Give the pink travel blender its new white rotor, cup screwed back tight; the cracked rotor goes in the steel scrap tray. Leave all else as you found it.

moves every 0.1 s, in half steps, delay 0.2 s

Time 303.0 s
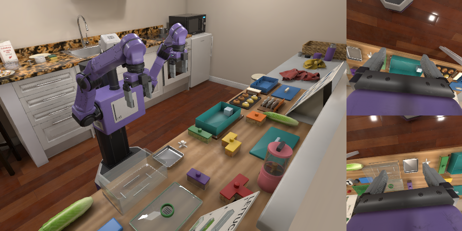C532 R462596434500600500563500578094e399583470 L505598520500600500563500578094e483582591

hold
R500498500 L500498500
R500492500e500492500 L500492500e500492500
R500482500e500480500 L500482500e500482500
R500470500e499468502 L500470500e502470501
R499458502e500458500 L499460502e502460501
R500450500e501454498 L500450500e498452499
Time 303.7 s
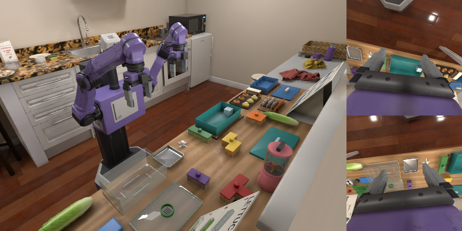C532 R462594434500600500563500578094e399580470 L505596520500600500563500578094e483580590

R500440500e507454495 L500440500e494446495
R500436500e511456493 L500436500e491442492
R500438500e508454496 L498440499e494444495
R500446500e504450498 L500446500e498446499
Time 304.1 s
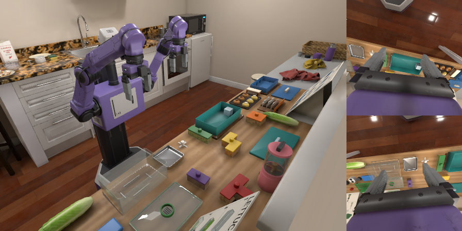C532 R462585434500600500563500578094e400572469 L505587520500600500563500578094e482571590

R500448500e500448500 L500448500e500448500
R500448500e500448500 L500448500e500448500
R500446500e501450498 L500446500e500448500
R500448500e500448500 L499448502e502448501
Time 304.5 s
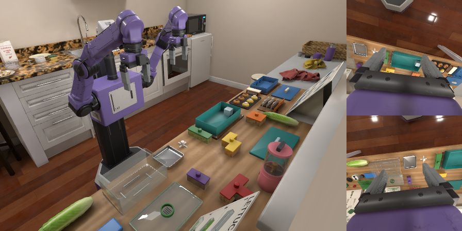C532 R462575434500600500563500578094e400564469 L505577520500600500563500578094e481562589

R500448500e501448498 L499446502e500448500
R500448500e500448500 L500448500e500448500
R500450500e499448502 L500450500e502448501
R500448500e500448500 L500448500e500448500
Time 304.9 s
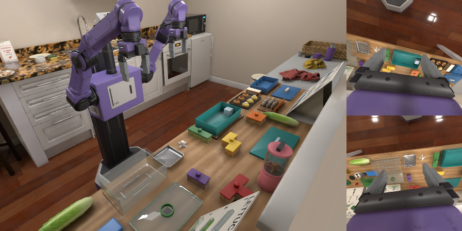C532 R462566434500600500563500578094e400555469 L505568520500600500563500578094e481553589

R500448500e500448500 L500450500e502448501
R500446500e501448498 L500446500e498448499
R500448500e500448500 L500448500e500448500
R500448500e500448500 L500448500e500448500
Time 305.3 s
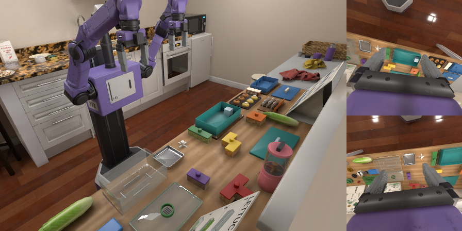C532 R462557434500600500563500578094e400546469 L505559520500600500562500578094e481544590

R500450500e499446502 L500450500e502448501
R500450500e499446502 L500450500e502448501
R500446500e500448500 L500446500e500448500
R500446500e500448500 L500446500e500448500
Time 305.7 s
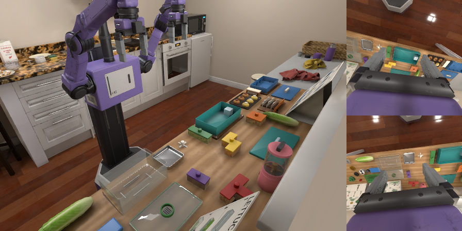C532 R462548434500600500563500578094e400536469 L505550520500600500563500578094e481535590

R500446500e500448500 L500446500e500448500
R500448500e500448500 L499450502e502448501
R498448499e500448500 L499450502e502448501
R500448500e500448500 L500448500e500448500
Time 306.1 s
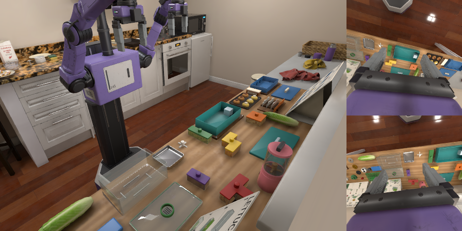C532 R462539434500600500563500578094e400527469 L505541520500600500562500578094e481526590

R500450500e499446502 L500448500e500448500
R500454500e495444503 L500454500e505450504
R500462500e489442507 L500462500e509456508
R500472500e490456505 L500472500e508468506
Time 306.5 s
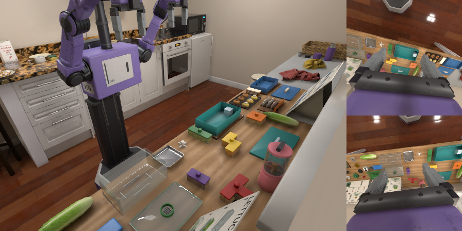C532 R462530434500600500563500578094e400518469 L505532520500600500563500578094e482517590

R500484500e495474503 Le503480503
L500494500
hold
hold
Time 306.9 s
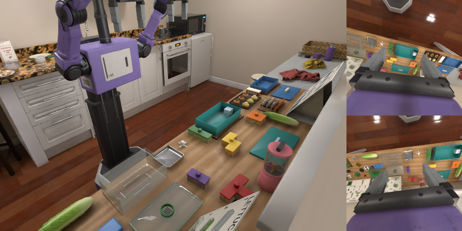C532 R462526434500600500563500578094e399512470 L505528520500600500563500578094e483512591

hold
R499498502
B503500498
B511500494
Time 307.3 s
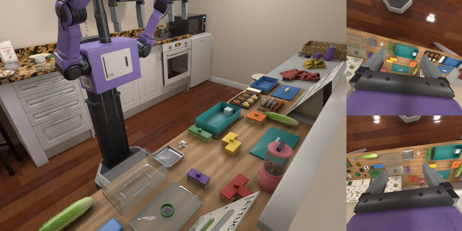C532 R462526434500600500563500578094e399512470 L505528520500600500563500578094e483512591

B523500488
B535499482
B545499476
B553499472
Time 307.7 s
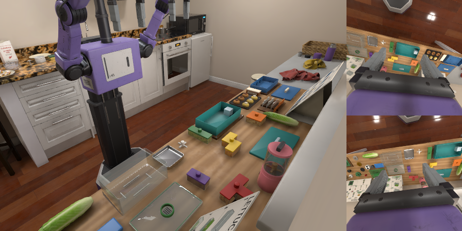C532 R464525427501600500565500576094e403512464 L509527512501600499565500576094e490512582

L502500494 B560498469
R498500499 B565498465
B568498465
B568498465
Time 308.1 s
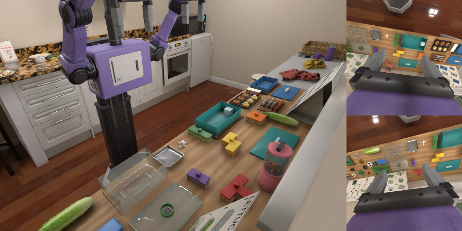C532 R472525404500600500572500569094e413512447 L525528484500600500572500570094e511512557

B566498465
L498500499 B562498467
B557498470
B549499474
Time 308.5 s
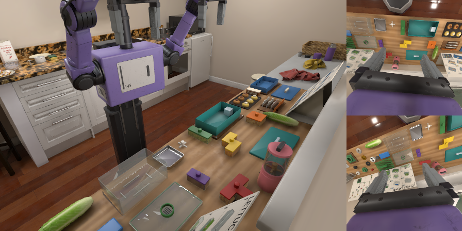C532 R478526377500600500579500562094e424512427 L539528452500600500578500562094e532512526

B540499480
B529499485
R499496508 L498498510 B518500491
hold
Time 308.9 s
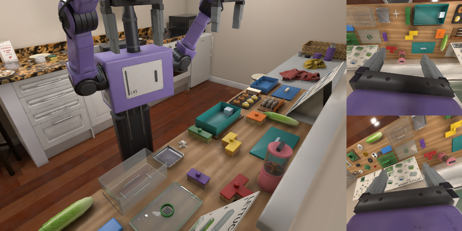C532 R480526360500600500583500556094e429512414 L545528430500600500582500557094e543512505

hold
L497496507
hold
hold
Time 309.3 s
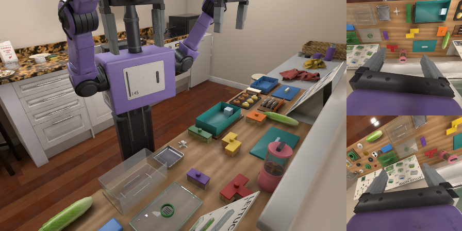C532 R480525360500600500583500556094e430512413 L545528430500600500582500557094e545512504

hold
hold
hold
hold
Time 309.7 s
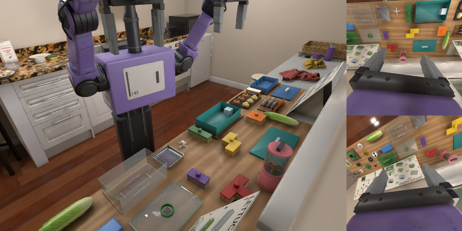C532 R480526359500600500583500556094e430512413 L546528429500600500583500556094e545512504

E512511
E539535
E570563
E592583
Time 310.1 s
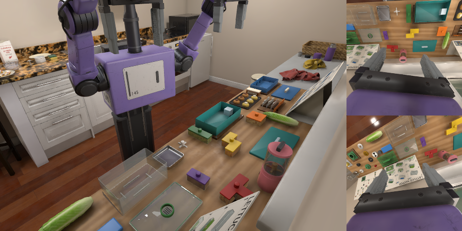C532 R480526360500600500583500556094e430512413 L545528430500600500583500556094e545512504

E594584
E573565
hold
hold
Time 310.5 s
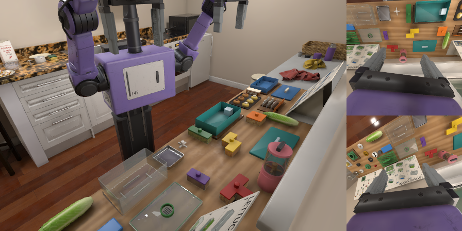C532 R480526360500600500583500556094e430512413 L545528430500600500583500556094e545512504

hold
hold
hold
hold
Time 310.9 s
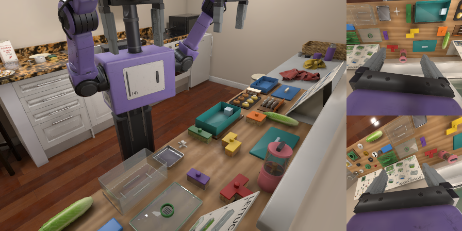C532 R480526360500600500583500556094e430512413 L545528430500600500583500556094e545512504

hold
R505516506504508502500 L505510493500510500500
R513536513511516504500 L513522487500526500500
R525566524520530509500 L527546473501554502500
R536588532529540513500 L540568460501580502500e571558463
R544604539534548514500 L550588447500600500500e577570455
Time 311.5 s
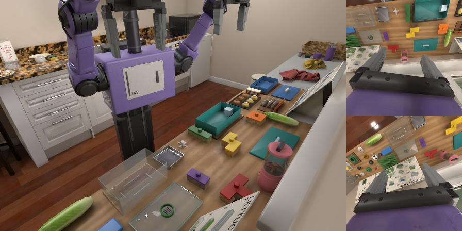C532 R481531362499600506587499549094e430512413 L547531428500600500589500545094e548515502

R548610541537552514500 L556596442498608501500e568572457
R547612542537552511500 L555596440498610501500e557572456
R545610543539552507500 L551594443498610501500e547570457
R548608543538552503500 L550594444497610500500
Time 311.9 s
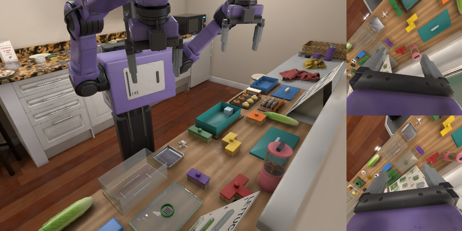C532 R490549369495596527598499521094e434515412 L556547418500600501599500485094e560526494

R552608542538554500500 L553594444497610500500
R555610543539554497500 L553596444499610498500
R557610541539554494500 L553596444499610498500
R556608537538554490500e512512490 L551596443499610498500e517580451
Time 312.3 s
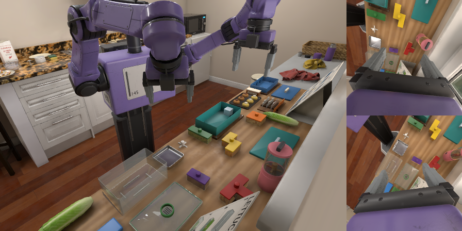C532 R499568376506587549599499489094e437517410 L565563408499600500568501427094e567540486

R555606536536552487500e512514490 L551594443497610500500e508574452
R556606534536552484500e514514489 L551594443497610500500e500576449
R559606535535554482500 L551596443499610498500e493582441
R561608533534554478500 L554598443499612498500e485586437
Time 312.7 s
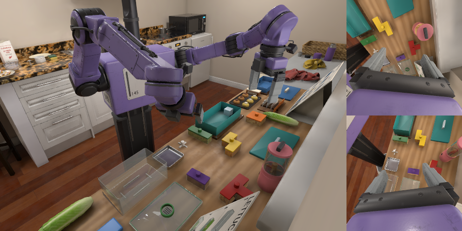C532 R508587383529573562591499458094e439520408 L574579398499600500509500400094e569553477

R561608531531554475500 L555600440499614498500
R557606529528554475500 L553598442497612500500
R555604527527552473500e510542458 L548592445497606500500
R551602525523548474500e513554453 L537574457499586498500
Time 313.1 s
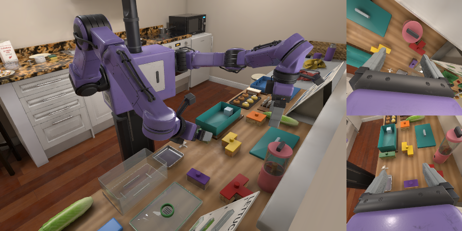C532 R519606388558555561573499432094e441524403 L583596388499600500445500417094e565567466

R546604522518540478500e518566449 L526554469499562498500
R535602518511528486500e523572453 L515528480497536497500
R524598511505516491500e527572463
R516578507 L502500496
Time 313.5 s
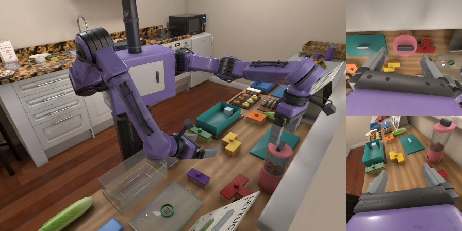C532 R527624392577539550554501416094e444535395 L589607382499600501415500447094e557571457

R511558507
R505532503
R501516502
hold
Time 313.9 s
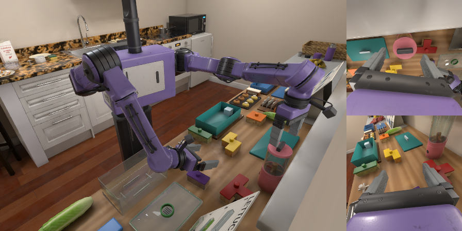C532 R529635393579537548552500414094e448544391 L589607382500600500414500449094e557571458

hold
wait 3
L500510500
L499522498
L499542498
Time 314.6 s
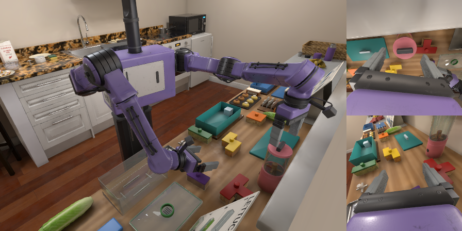C532 R529636393580538548551500414094e448544391 L589607382500600500414500449094e557571458

L499556498
L499562498
L498560501
L498546501
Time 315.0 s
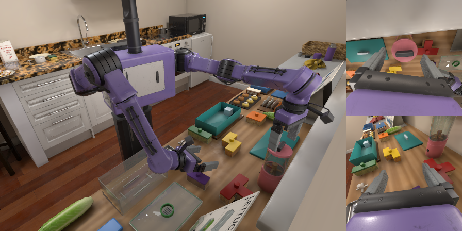C532 R529636393580538548551500414094e448544391 L589614381500600500414500448094e559575459

L500532500
L500516500
hold
hold
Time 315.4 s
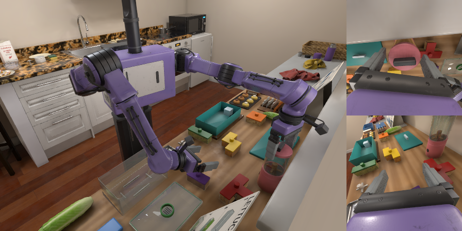C532 R529636393580538548551500414094e448544391 L589622381500600500414500449094e559578460

L500500500500500500470
hold
hold
hold
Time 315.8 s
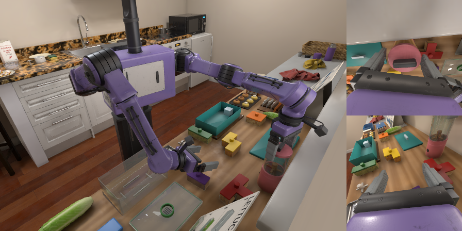C532 R529636393580538548551500414094e448544391 L588623381500600500414500449077e560578460

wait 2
L500490500
L498476501500502500500
L491450505500512500500e503488503
L478424510500524500500e509484511
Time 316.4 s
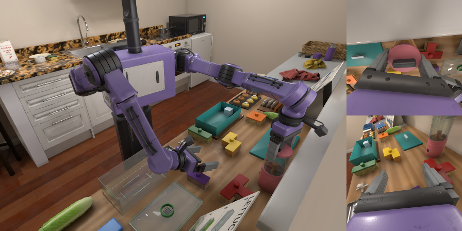C532 R529636393579538548551500414094e448544391 L589622381500600500414500449077e559578460

L461406519499542498500e520486522
R498498501 L449406526497560500500e531482532
L437430533498576501500e537488542
L429458537500586500500e539492548
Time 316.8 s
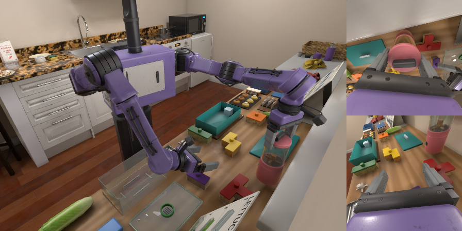C532 R529636393579537548551500414094e448544391 L583609384501600500405501468077e562576463

L425482541500590500500e536498548
L425492541500590500500
L422494540501592502500
L422496540500592500500
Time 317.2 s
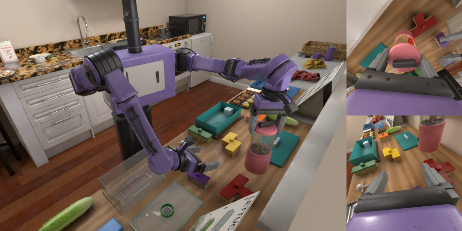C532 R530636393579538548552500414094e448544391 L571605390500600500402500519077e569575471

L420494541500594500500
L420496541498594501500e510530522
L422506540498592501500
L429518537498584501500
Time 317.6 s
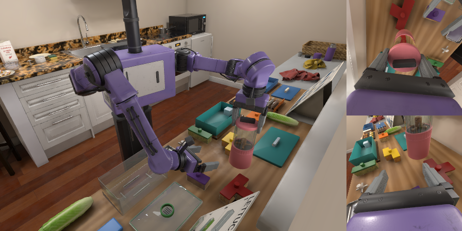C532 R530636393579538548551500414094e448544391 L558605397501600500427500568077e571578475

L444526530500568500500
L458526521501550502500
L474518513501528502500
hold
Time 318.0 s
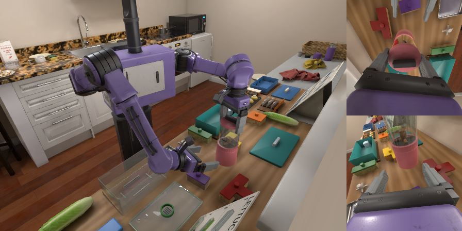C532 R529636393579538548551500414094e448544391 L548609403500600500462500592077e572585477

hold
hold
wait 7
R508502507 L497496503
R520504515
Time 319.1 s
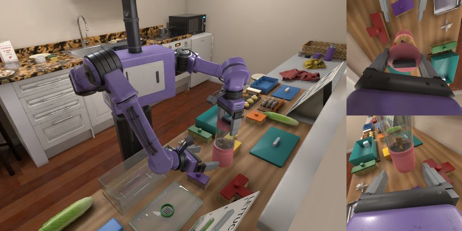C532 R529636393580538548551500414094e448544391 L547610404500600500467500594077e572587478

R539508525
R553510534e532518518
R559514537e538522521
R556514537e535524521
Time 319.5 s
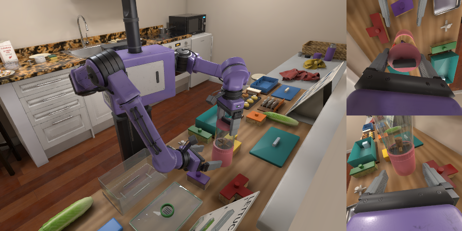C532 R535637396579538548552500414094e451546392 L546610404500600500467500594077e572587478

R553514534
R546516532
R539512525e514524501
R528508519e506520495
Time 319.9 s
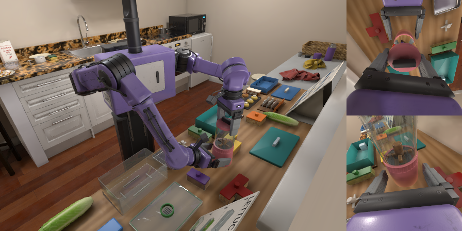C532 R545640402579538548552500414094e456551395 L546610404500600500467500594077e572587478

R516504510
hold
hold
R498498501500500500470
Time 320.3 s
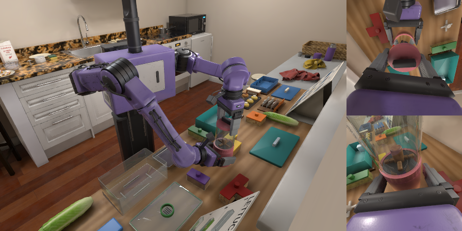C532 R549641405579538548551500414094e457553395 L546610404500600500467500594077e572587478

hold
hold
L498496501
hold
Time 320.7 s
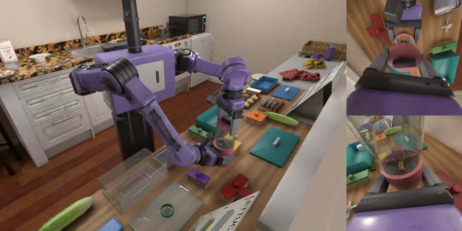C532 R549641405579538548552500414083e457553395 L546610404500600500467500594077e572587478

hold
L498496501500482500500
L498496501500460500500
L498496501500422500500e508474507
L498494501500390500500
L498494501500372500500e509458508
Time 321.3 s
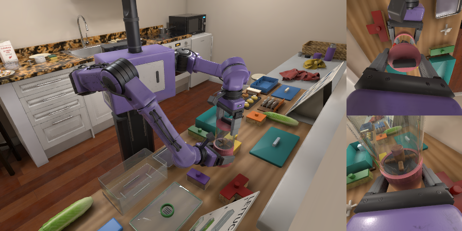C532 R548641405579538549553500415083e457553395 L546610404500600500449500586077e572585478

R500498500 L498494501500366500500
L498494501500366500500
L500494500502364499500e505456509
L500494500500366497500
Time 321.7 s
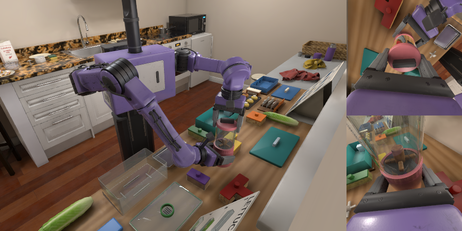C532 R549641405580537548551499414083e457553395 L546610404499600500403499525077e574577480

L500494500500366497500
L501494502500368497500e502458509
L501494502500368497500
L500494503502366496500
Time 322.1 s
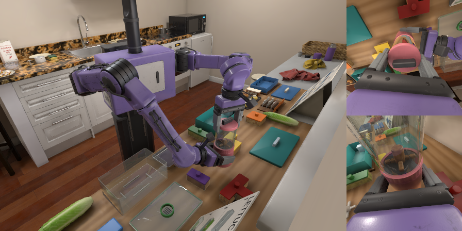C532 R549641405580537548551500414083e457553395 L546610404499600500415499448077e575570482

L500496503502364496500e495454504
L500494503503366497500
L500494503503366497500e493462501
L500494503504366499500
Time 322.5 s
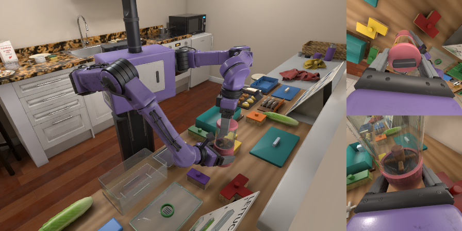C532 R549641405580537548552500414083e457554395 L546610404499600499479499402077e574563483

L500494503504364499500
L498494501503366500500e487456497
L498494501503366500500
L498494501503366500500
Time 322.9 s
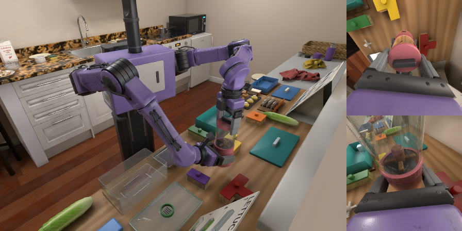C532 R549641405579538548552500414083e457553395 L546610404500600499556499417077e573556484

L498494501503364500500e484458500
L497494503503364500500
L497494503502366499500
L497494503502368499500e480456501
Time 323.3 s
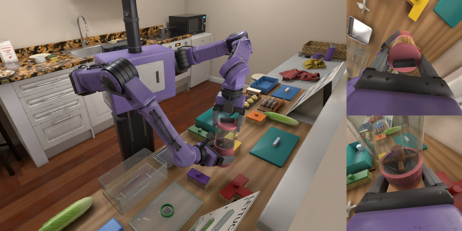C532 R549641405580537548552500414083e457553395 L546610404500600500599500483077e571549484

L498494501502368499500
L498494501502366499500e477460498
L500494503502364499500
L498494501502366499500
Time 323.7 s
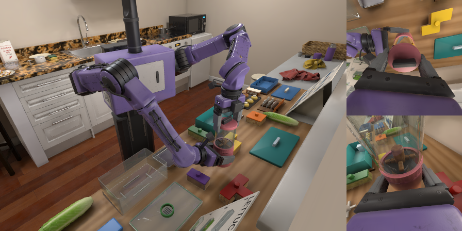C532 R549641405580537548552499414083e457553395 L546609404499600500581501559077e567541484

L498494501502368499500e466452496
L497494503502368499500
L497494503503370497500e462458495
L500494503502392499500
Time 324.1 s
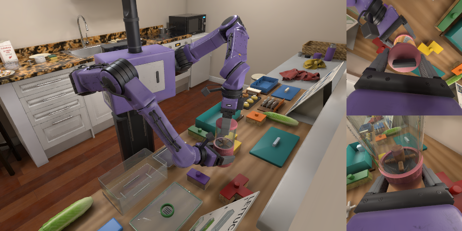C532 R549641405580537548552499414083e457553395 L546609403499600499514501599077e562534484

L500494503502420499500
L500494503502454499500
L497500503502480499517
L497500503
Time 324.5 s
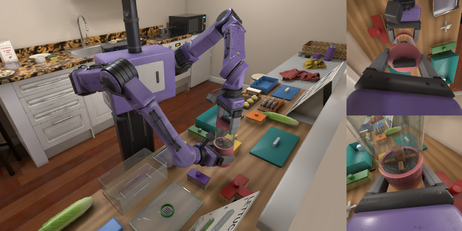C532 R549641405580537548552499414083e457553395 L547609404500600499461501592077e557528484

hold
hold
L498500501502504499500
L498500501500520500500
L500498500500540500500
